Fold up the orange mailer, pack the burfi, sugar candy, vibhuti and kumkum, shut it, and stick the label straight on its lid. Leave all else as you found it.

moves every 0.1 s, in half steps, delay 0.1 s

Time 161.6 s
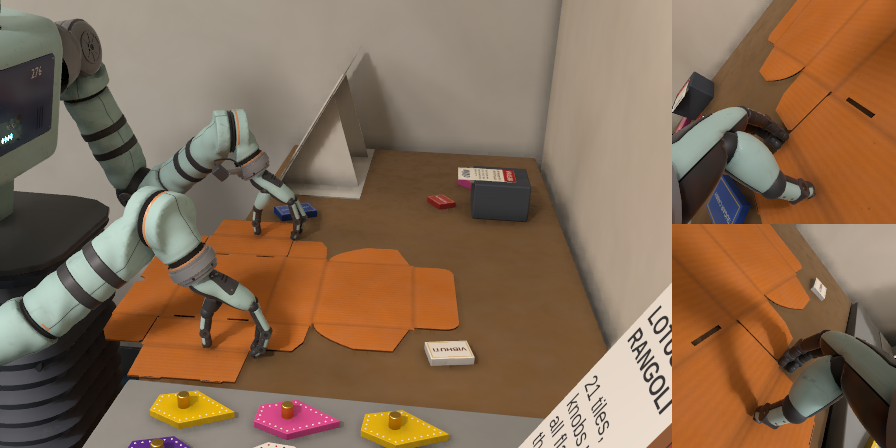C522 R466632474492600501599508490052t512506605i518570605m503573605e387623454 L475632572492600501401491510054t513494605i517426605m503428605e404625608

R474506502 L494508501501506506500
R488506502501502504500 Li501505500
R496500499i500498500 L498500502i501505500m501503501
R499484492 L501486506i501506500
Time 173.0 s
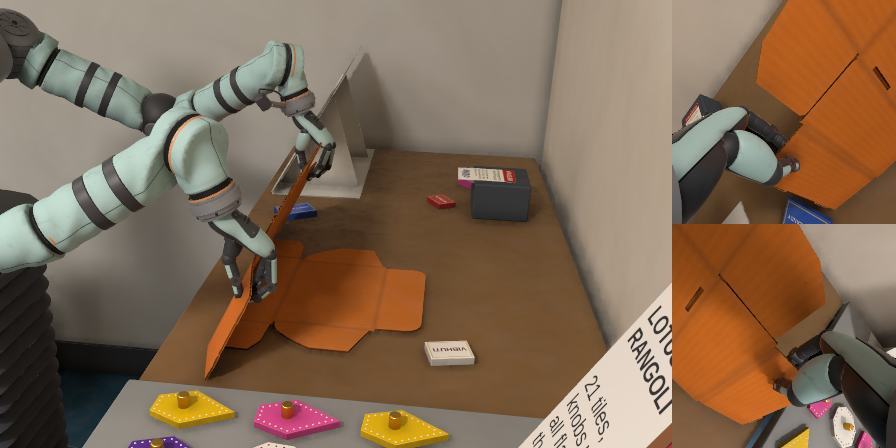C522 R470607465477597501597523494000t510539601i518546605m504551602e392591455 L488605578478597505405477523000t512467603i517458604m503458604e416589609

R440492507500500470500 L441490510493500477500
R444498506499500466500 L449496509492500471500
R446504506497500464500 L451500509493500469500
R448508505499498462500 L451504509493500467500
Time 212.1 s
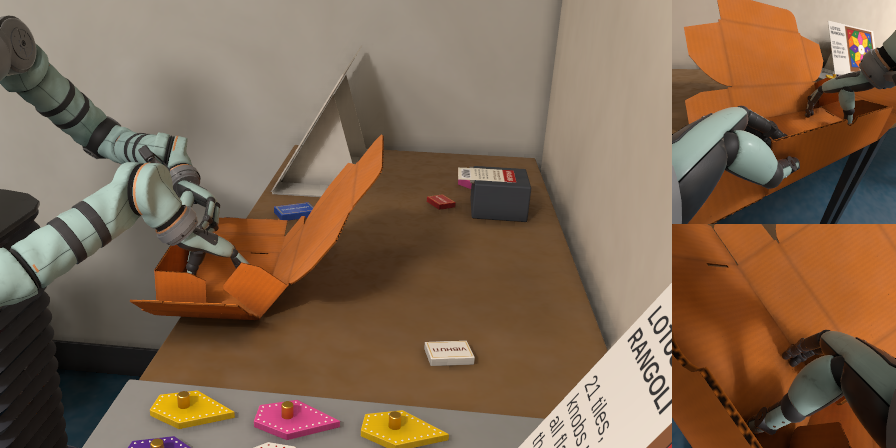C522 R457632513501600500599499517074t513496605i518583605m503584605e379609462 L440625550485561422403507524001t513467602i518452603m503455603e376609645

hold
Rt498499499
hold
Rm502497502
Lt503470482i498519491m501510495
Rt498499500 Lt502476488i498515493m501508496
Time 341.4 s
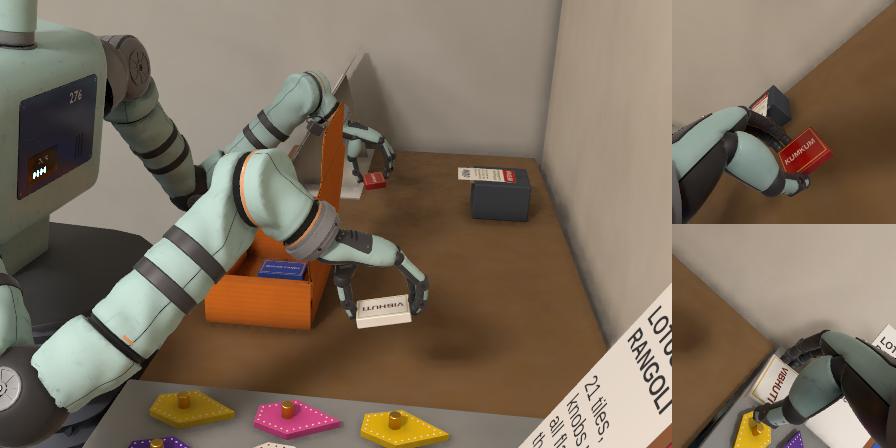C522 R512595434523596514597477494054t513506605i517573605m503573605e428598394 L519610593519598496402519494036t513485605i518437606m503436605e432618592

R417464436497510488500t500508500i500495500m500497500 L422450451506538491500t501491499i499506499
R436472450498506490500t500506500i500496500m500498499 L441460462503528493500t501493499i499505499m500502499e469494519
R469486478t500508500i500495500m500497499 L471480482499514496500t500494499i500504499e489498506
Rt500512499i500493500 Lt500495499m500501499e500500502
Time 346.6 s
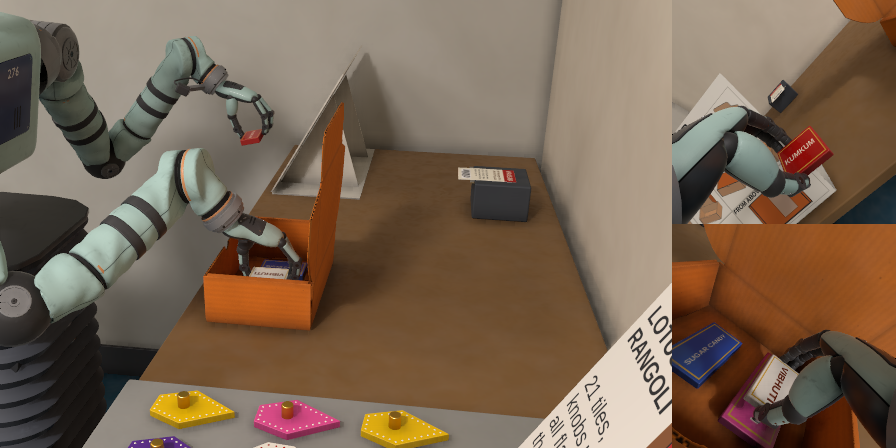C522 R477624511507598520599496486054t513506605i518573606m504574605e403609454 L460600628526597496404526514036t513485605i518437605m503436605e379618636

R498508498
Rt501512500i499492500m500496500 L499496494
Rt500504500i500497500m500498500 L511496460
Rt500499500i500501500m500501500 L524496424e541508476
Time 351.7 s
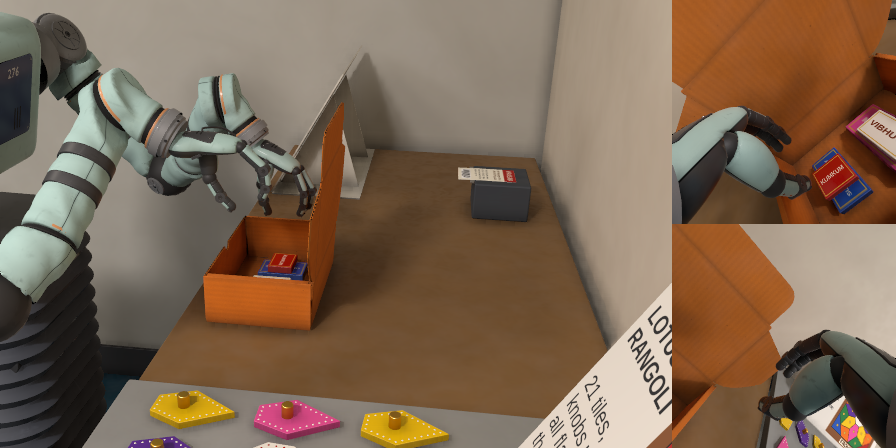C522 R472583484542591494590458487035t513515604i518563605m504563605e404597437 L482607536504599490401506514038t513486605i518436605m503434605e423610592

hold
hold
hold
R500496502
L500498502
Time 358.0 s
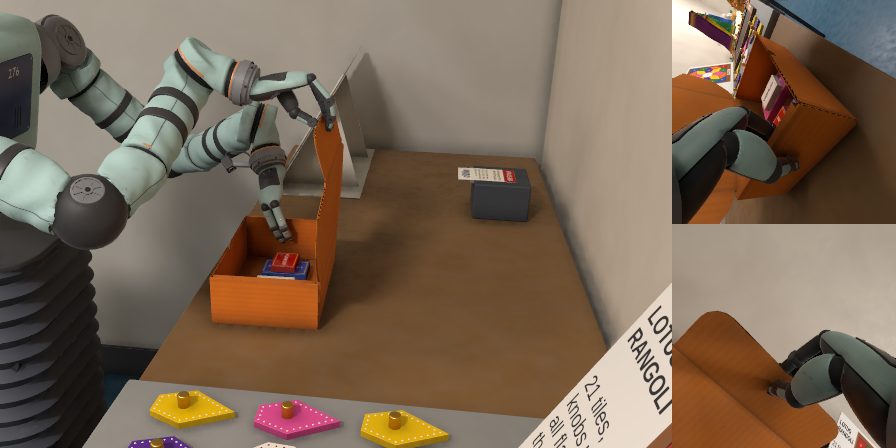C522 R498567518565575491574434489000t513533604i518542605m503543605e426580462 L481624550534594500496501600003t512465603i517451605m503448604e418610617

R482506500495500462500
R482508500495500462500
R482510500495500462500
R482510500495500462500
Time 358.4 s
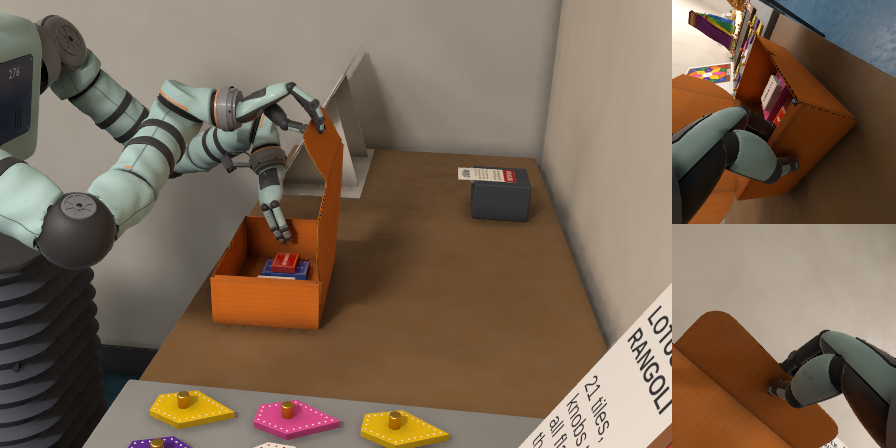C522 R494569519583555488554416492000t513533604i518542605m503543605e424584458 L481624550534594501496501600003t512465603i517451605m503448604e418610617

R484512500495500462500e490508485
R486514500493500463500e492506489
R486514498493500463500t505535478i497474484m501487492e493510493
R488516498495500462500e494514499
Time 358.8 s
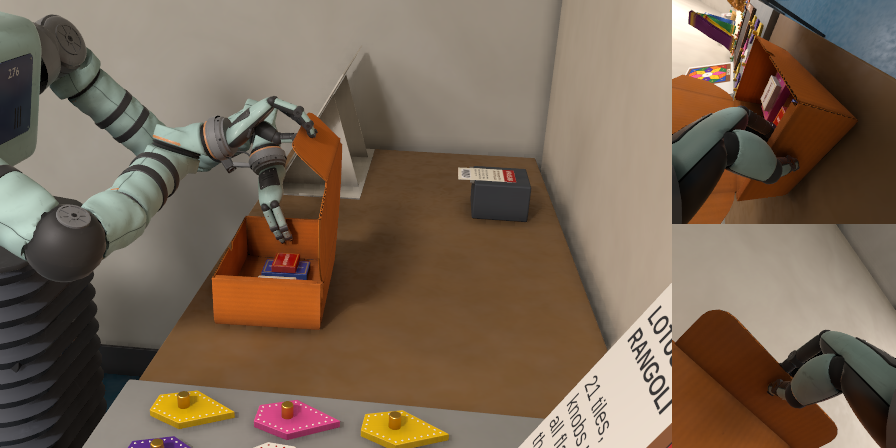C522 R491571520594531487530405496000t513533604i518543605m503543605e421587455 L481624550534594501496501600003t512465603i517451605m503448604e418610617

R488518500495502462500e492514503
R488522500495500466500
R488532500496500474500
R492540499496500482500
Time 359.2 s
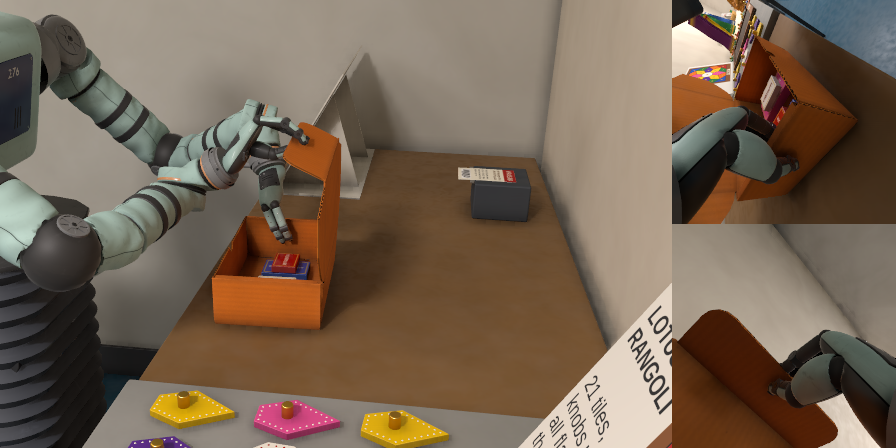C522 R489575520599506487506400499000t513534604i518543605m504543605e419590455 L481624550534594501496501600003t512465603i517451605m503448604e418610617

R499542496
R503540495500502498500 Lt507467478i499526485m501512495
R503526495
R503512495
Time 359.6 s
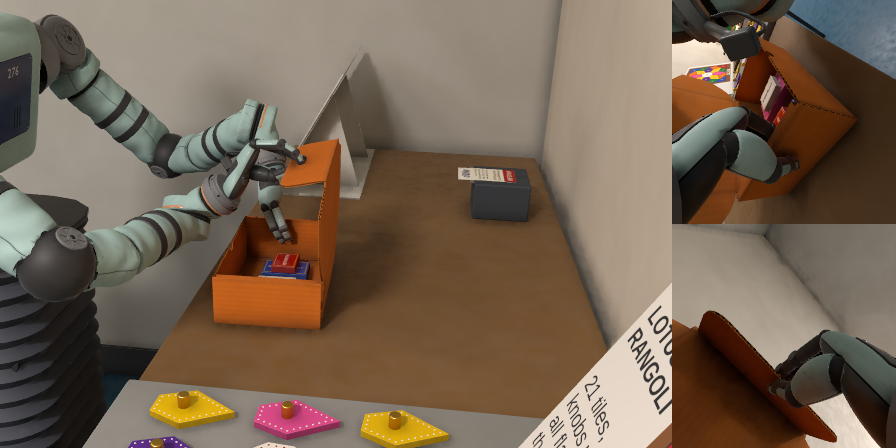C522 R488582520599499486499400500000t513533604i518543605m504543605e417595457 L480624550534594501496501600003t512465603i517450605m504448605e418610617

hold
hold
Rt503528485i498479488m500489494
Rt501510496i499492497m500496498
Rt500499500i500501500m499500500
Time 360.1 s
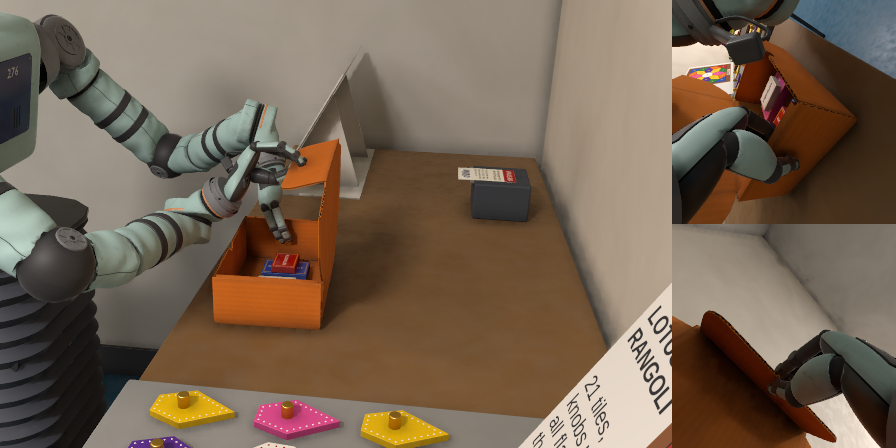C522 R488583520599498486498400500000t514533604i518543605m505544605e417595458 L480624550534594501496501600003t513465603i517451605m504448605e418610617

Rt499499500i500501500m498501500
Rt499498500i500501500m500502500
Rt500498500i500501499m500501499
Rt500495500i500506499m500504499
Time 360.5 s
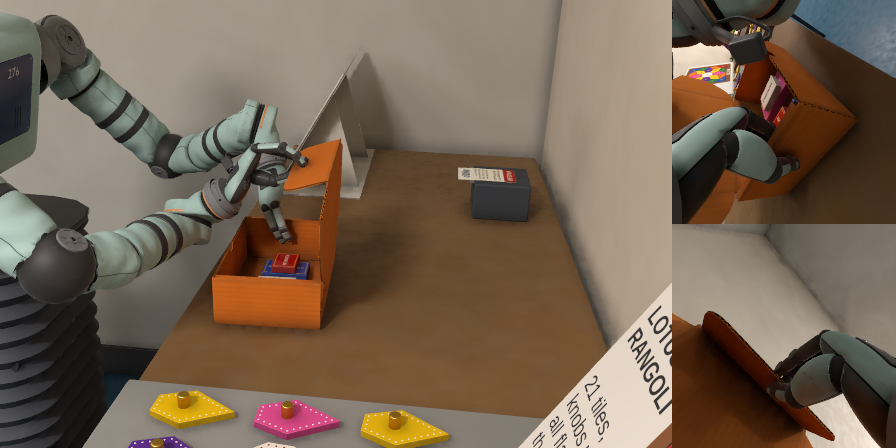C522 R489584520599499486499400500003t513532604i518547606m504547606e417596457 L481624550534594501496501600003t513466603i517451605m504448605e418610617

Rt500490500i500511498m500511499
Rt500490501i499513498m500513499
Ri499510498m499510499
Ri499506498m499506499
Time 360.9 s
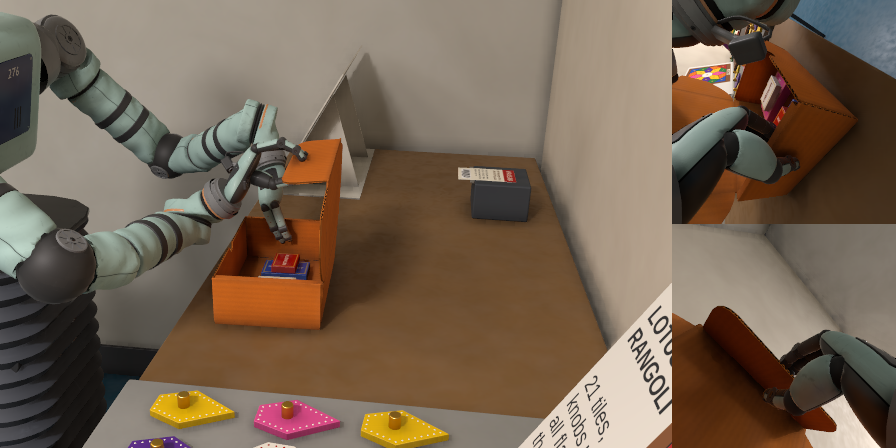C522 R489584520599500486500400500023t513523604i518559605m504559605e417595457 L481624550534594501496501600003t513466603i517451605m504448605e418610617

Ri500502499m499502499
Ri500499500m500499499
Ri500497501m500497500
R492496499t500500499i500495501m500495500
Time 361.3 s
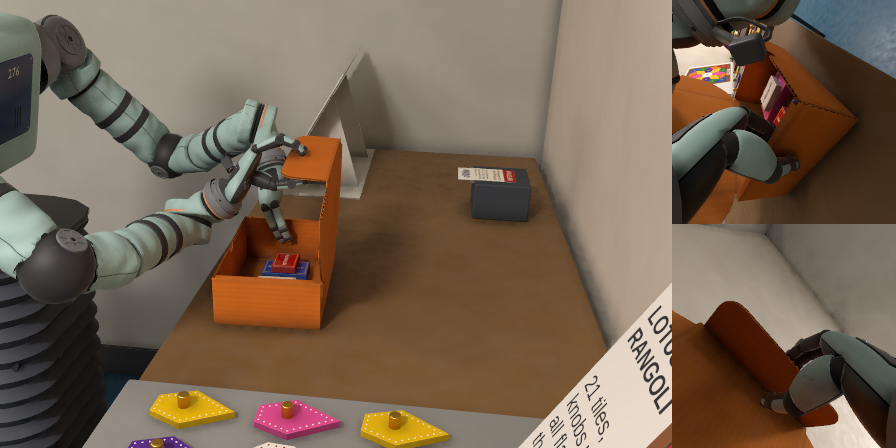C522 R489584520599500486500400500033t513520605i517565603m503565604e417595457 L481624550534594501496501600003t513466603i517451605m504448605e418610617

R465488493i500494501m500494501e496500482
R434480487i500494501m500494501e485504468
R419474485i500495500m500495500e479508465
R423474482502502500500i500499500m500499499e478510469 Lt505474485i499520490m500509496
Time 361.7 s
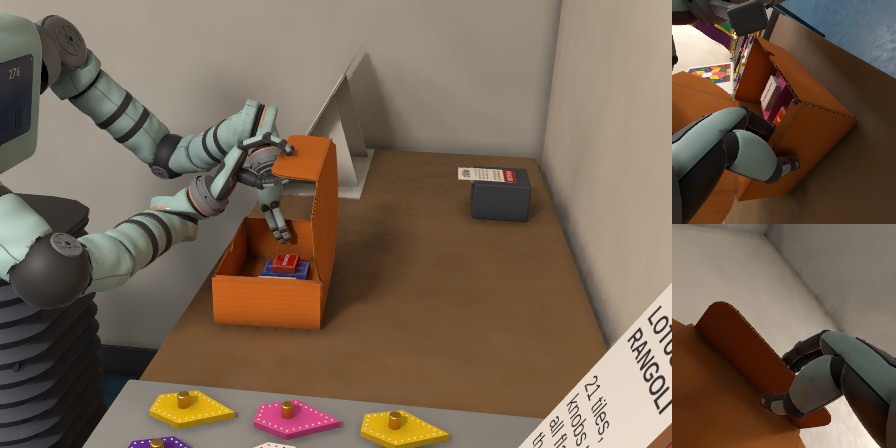C522 R481582519599501486501400500028t513520604i517561605m503561605e415596453 L481624550534594501497501600003t513466603i517451605m504448605e418610617

R453488468506506511500m500501500 Lt502490497i500507498m500503499
R486500456507512523500t499499500 Lt500501500i500499500m500499500
R499506450510516529500 Li500499500m500498500
R501508447510516531500t500498500i500502500m500501500 L498490500t500501500i499498500m500498500
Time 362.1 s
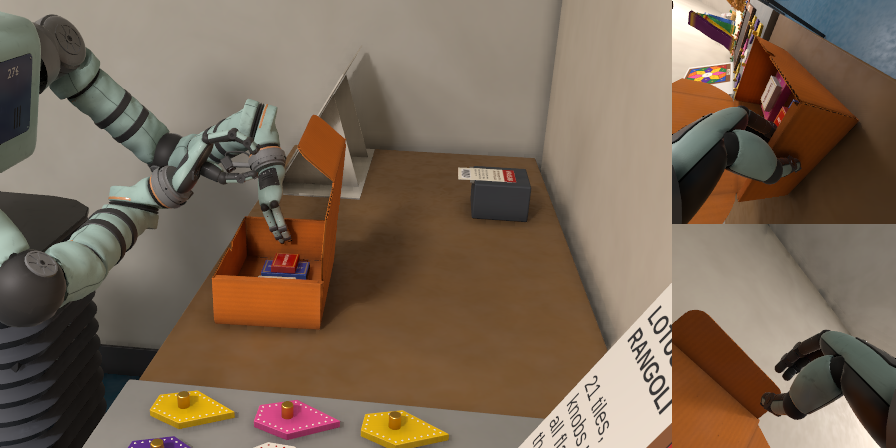C522 R471580512598511482510401497027t513520604i517559605m503560605e410599447 L480624550534594501496501600006t513468604i518450605m504448605e418610617

R499508448510516531500m500501500e480514487 L494464503t500501500i500498500m500498500
R499508448510516531500t500498500m500502500e483514490 L489436506t500507500i500495500m500495500
R501508449510516531500e481516495 L487424508t500515500i500489500m500489500
R501508449510516531500t500498500i500501500e480516499 L489426510500498502500t500514500i500488500m499489500
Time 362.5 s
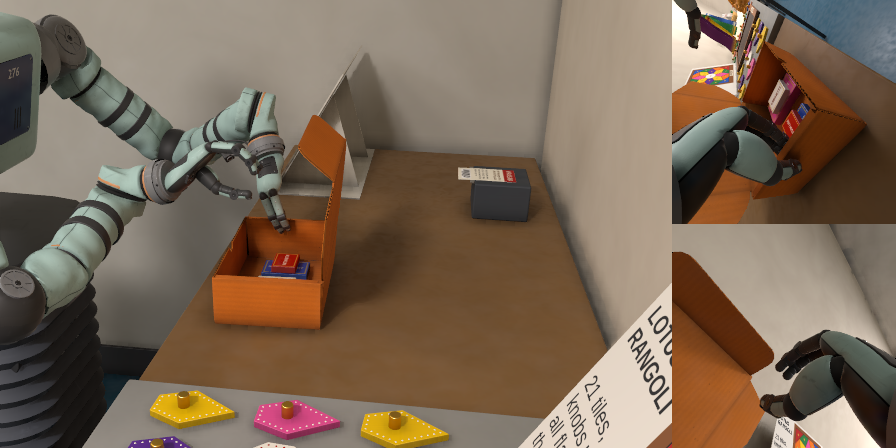C522 R472583500590535473533407486030t513518604i517561605m503561605e405602444 L480617550534594501496501600012t513470604i518446605m504444605e420607619

R501508449511516533500m500501500e482516502 L496448513491490509500i500493500m499494500
R501508447511516533500i500502500m500501500e484516504 L500472518484482516500t500502500i500501500m499501500
R503508447510516531500m500501500e487516508 L503482522480476519500t500502500i500501500m500501500
R503508449512514529500m500501500e489514510 L503484522480474519500m500501500
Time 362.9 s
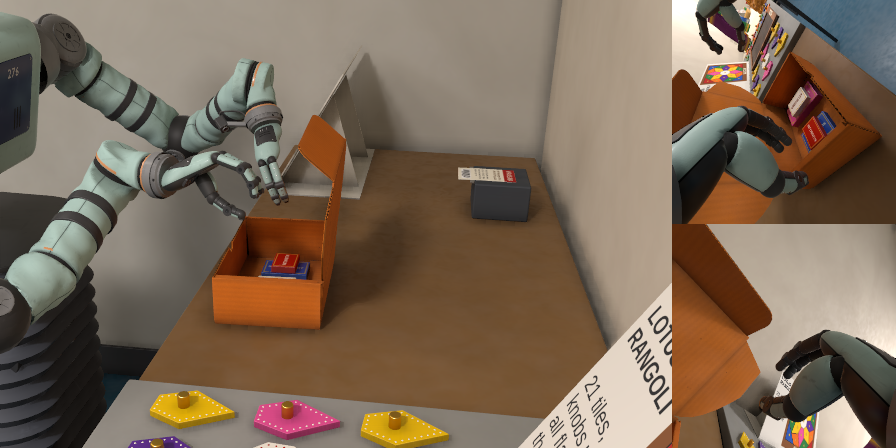C522 R472587488574558467553419474033t513516604i517562605m503562605e400606443 L479606553528596497489506599034t513483604i518436606m503435605e424602623

R502504459519502522500e487506494 L503484522480476519500
R506500469526490515500e484494472 L505482522480476519500t500501500i500499500
R508500471528484512500e482488460 L503482522480476519500
R508500471530482510500t500499500e478484455 L503482522480476519500
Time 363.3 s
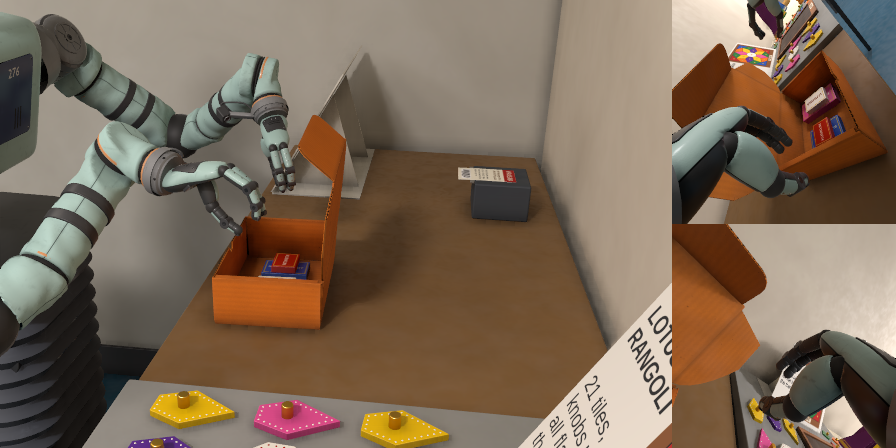C522 R473589479562575476565434463035t513516604i517563605m503563605e397607441 L479603558515598487468518593035t513484604i518437606m503436605e421602626

R509500475530482510500e478482455 L503482522480474519500
R511500476530482510500 L503484522480474519500t500501500
R515500476530482510500 L503484522480476519500
R517500477530480510500i500501500m500501500 L503484522480476519500
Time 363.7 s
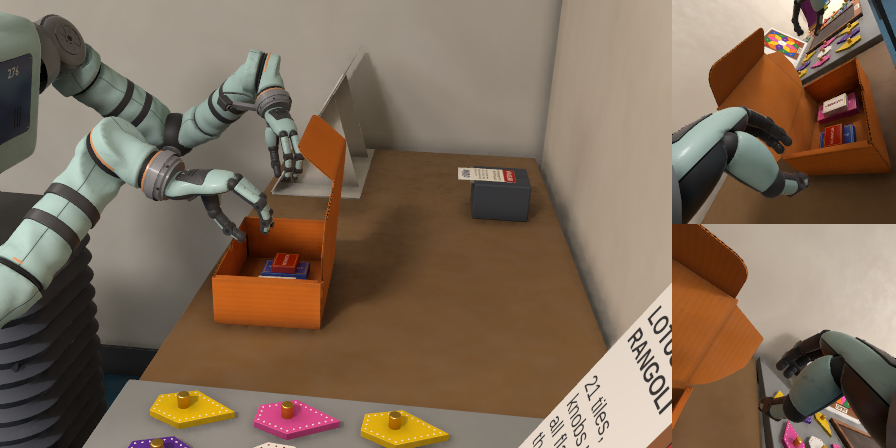C522 R475590475557582502576449460035t513515604i517564605m503563605e392603432 L480599562505596474448525582035t512485604i518436606m503436605e418603629

R520500481530480510500 L505484522480476519500
R520500485530482510500t500499500 L509484519480476519500i500499500
R522500487530482510500 L513486518480476519500
R525498489530482510500 L514488516480474519500e496506499
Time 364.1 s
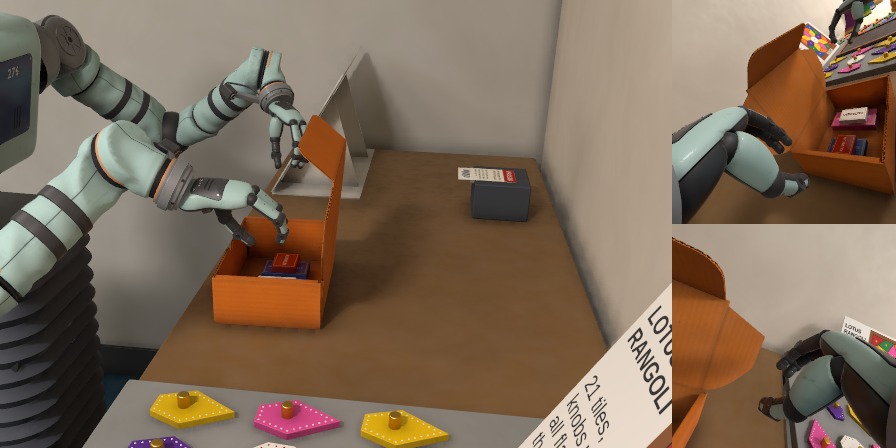C522 R480591471548583529585464462036t513515604i517564605m503564605e389598425 L482596566497591459431527567036t512485604i518436606m503436605e416603632

R525498490530482510500 L516488514480474519500e499506494
R523500493530482510500 L520490511482476519500t500501500m500499500e501504494
R523500493530482512500 L521492507482476519500
R525500492530482512500t500499500i500501500 L521494503480476519500
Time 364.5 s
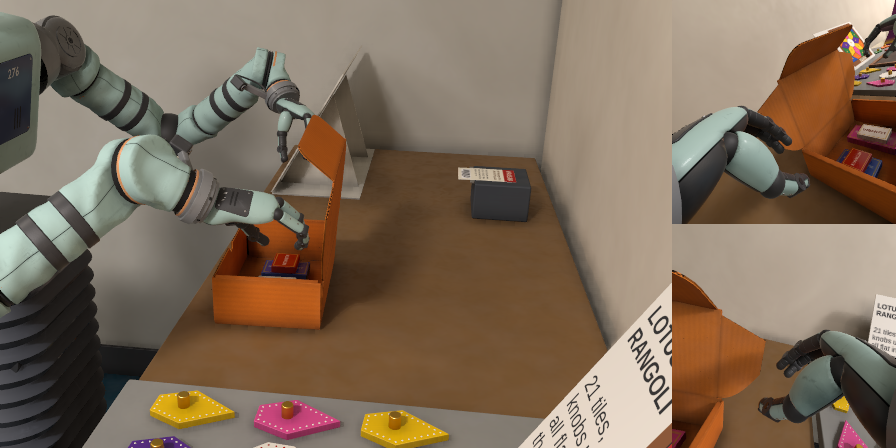C522 R485591470535577553593480468037t512514604i517564605m503564605e389595422 L486594569492583445416524548037t512485604i518436606m503436605e415604632

R525498494530482510500 L523496503480474519500
R525500494529482508500m500501499 L523496503480474519500
R532500496527484508500 L522496501480476517500
R538502495521488509500m500501500 L522496501480476517500
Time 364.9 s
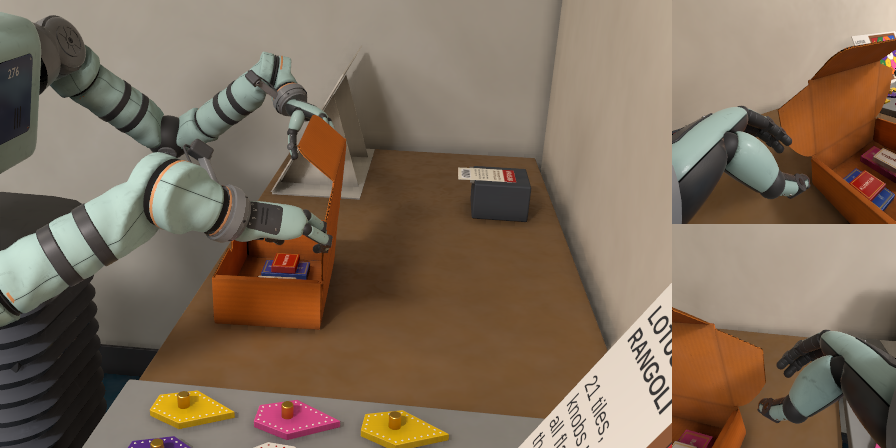C522 R491591469520565573598494479038t512514604i517565605m503564605e393592422 L491593569492573432405516528038t512486604i518436606m503435605e415605631

R524500499513492504500 L520496501480474519500
L524496501482476519500t500501500i500499500m500499500e507508479
L540494498486480514500
L552492497489486510500
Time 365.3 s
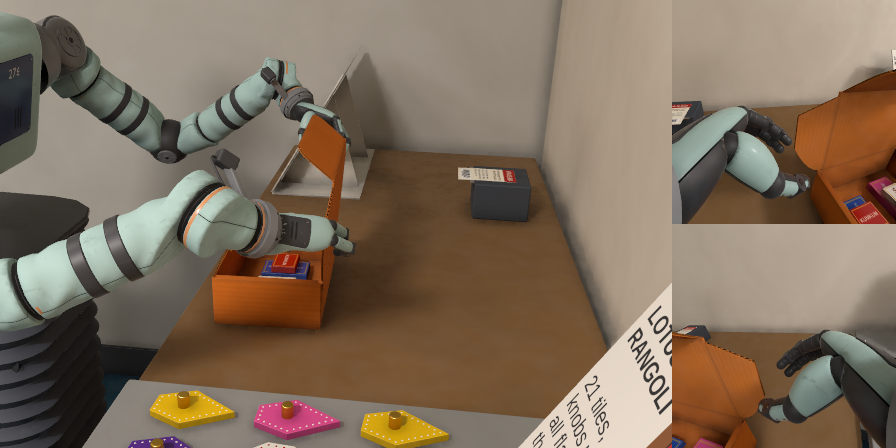C522 R496592469512557581599500485039t512514604i517565605m503566605e398591426 L497593569496561421400504508038t512486604i518435606m503435605e416606628

L536494499
hold
R498496500 L498496500500498500500
L496496501
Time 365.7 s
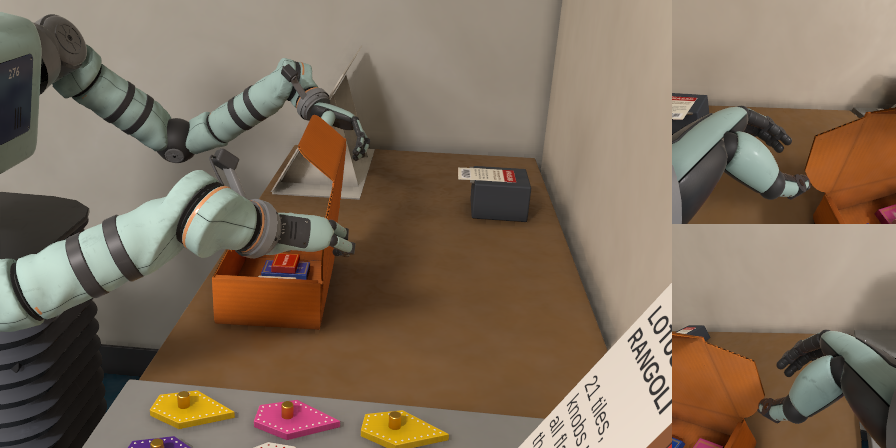C522 R496592469513557581599500485039t512514604i517565605m503566605e398592426 L505592569498557418400500502039t512487604i518435606m503434605e420604625

hold
R499498504 L500498498
R505502522 L501502480
R509504539 L505504463
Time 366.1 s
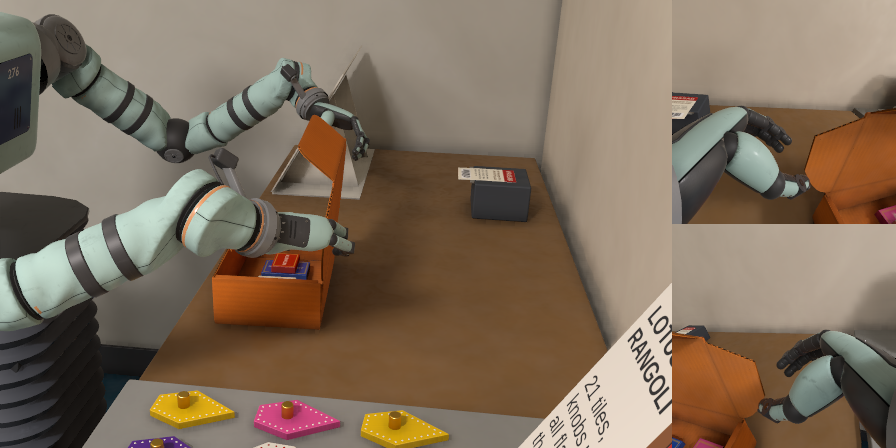C522 R496592469513557581599500485039t512514604i517565605m503566605e398592426 L505592568499557418400500501039t512487604i518435606m503434605e420604624

R512506545 L506506455
R512506543500502500500 L504506457
R506502527 L500502474
hold
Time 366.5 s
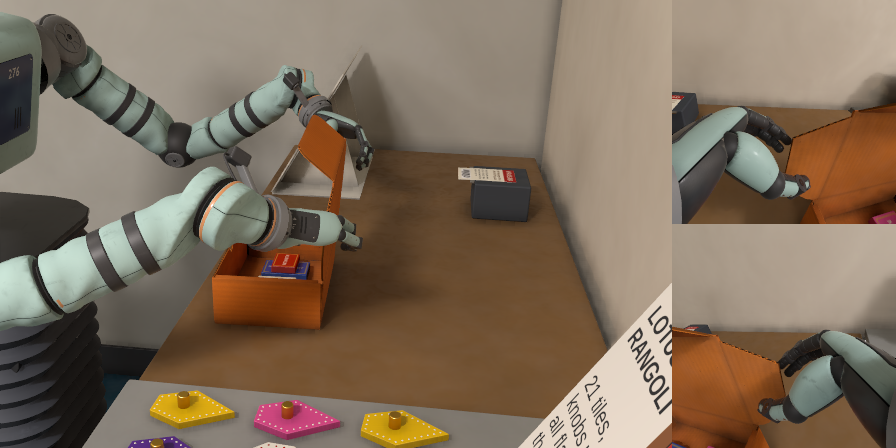C522 R499594478513557581599500484039t512514604i517565605m503566605e402593430 L506594559498557418400499502039t512487604i518435606m503434605e422605619

R496496503
Rt500502500i500498500m500497500 L498496500t500497500i500503500m500503500
Rt500505500i500495500m500495500 Lt500495500i500506500m500505500
Rm500495500 Lm500505500
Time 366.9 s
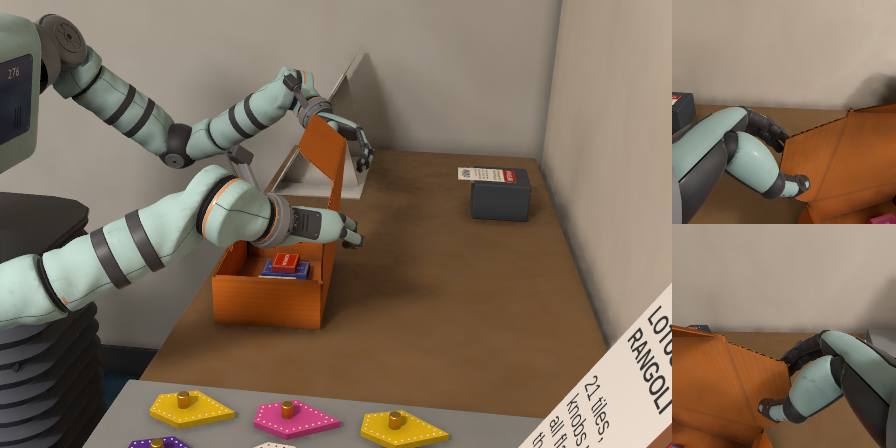C522 R499594479513557581599500484038t512514604i517565605m503565605e402593430 L506594558499557418400500501038t512486604i518435606m503435605e423605618

Rt500504500i500495500m500495500 Lt500496500i500506500m500505500
Rt500503500i500495500m500495500 Lt500496500i500506500m500505500
Rt500503500m500495500 Li500506500m500505500
Rt500503500i500495500m500495500 Lt500497500i500506500m500505500
